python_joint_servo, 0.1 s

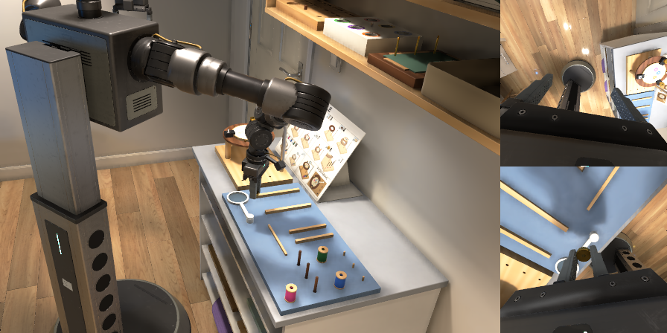R joints 63 79 -100 132 -63 -28 -144, 261 -434 118, 1 0 -100, -98 -19 -1, 25. L joints 143 31 -117 122 -69 39 -157, 419 222 499, 0 0 -100, 42 -91 0, 110. Torso joints 847. Base. Camera -809 -1058 930, 74 45 -50, 54 -84 5
right.servo_j([1.094, 1.377, -1.753, 2.301, -1.106, -0.490, -2.517])
right.gripper.move(0.025)
left.servo_j([2.494, 0.545, -2.040, 2.132, -1.200, 0.679, -2.746])
left.gripper.move(0.110)
torso.move(0.847)
base.move(0.000, 0.000, 0.000)

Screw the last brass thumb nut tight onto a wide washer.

right.servo_j([1.170, 1.211, -1.713, 2.297, -1.262, -0.444, -2.400])
right.gripper.move(0.000)
left.servo_j([2.494, 0.546, -2.040, 2.133, -1.199, 0.679, -2.747])
